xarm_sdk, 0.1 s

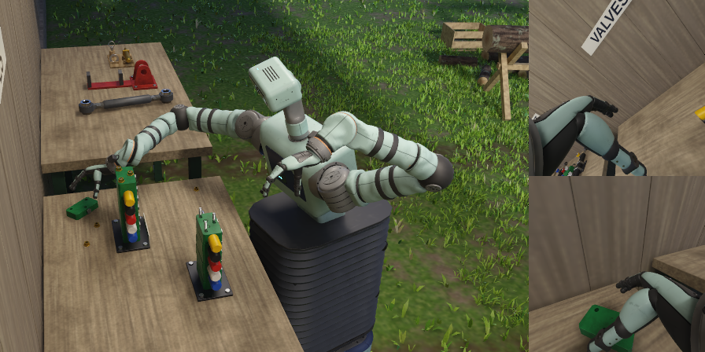R 674 -383 71, 63 32 -70, 45 -89 0, 81, tips 13 -10 103, 20 89 104, 6 89 105. L 421 362 400, 33 0 -94, -94 0 -33, 81, tips 13 11 103, 20 -88 105, 5 -90 105. Base. Camera 1140 1349 1157, -48 -71 -51, -84 54 4
right.set_servo_cartesian([673.6, -382.6, 71.1, 180.0, -45.2, 26.9])
right.set_gripper_position(850)
right.move_thumb(12.9, -10.4, 103.2)
right.move_index(19.9, 88.9, 104.4)
right.move_middle(5.6, 89.5, 105.2)
left.set_servo_cartesian([420.8, 362.0, 399.8, -160.8, 0.3, -90.1])
left.set_gripper_position(850)
left.move_thumb(12.8, 10.7, 103.2)
left.move_index(19.9, -87.7, 104.8)
left.move_middle(5.1, -89.7, 105.4)
base.move(0.0, 0.0, 0.0)

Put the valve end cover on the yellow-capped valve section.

right.set_servo_cartesian([674.3, -382.0, 66.3, 180.0, -45.2, 27.0])
right.move_thumb(13.0, -6.9, 103.7)
right.move_index(19.8, 88.7, 104.5)
right.move_middle(5.7, 88.5, 105.1)
left.set_servo_cartesian([421.2, 362.2, 399.7, -160.8, 0.3, -90.1])
left.move_thumb(13.1, 10.8, 103.2)
left.move_index(20.4, -89.4, 103.9)
left.move_middle(5.1, -89.9, 105.4)
base.move(0.0, -0.1, 0.0)
